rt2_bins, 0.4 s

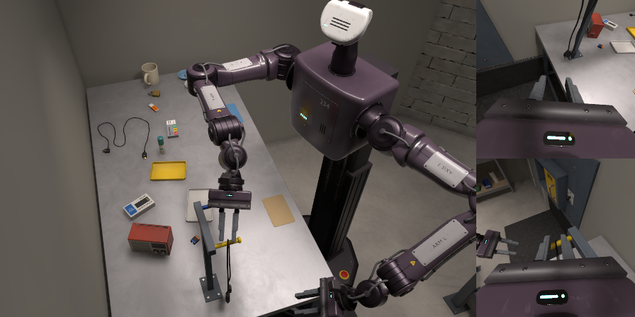R 584 155 1197, 52 64 -57, 77 -63 0, 20. L 473 349 993, 60 -55 -58, -67 -74 0, 39. Base. Camera 889 621 2103, -40 -55 -74, -81 58 1

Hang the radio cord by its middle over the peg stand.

0 121 123 147 128 129 128 197 128 128 128 128 128 128 164 128 128 128
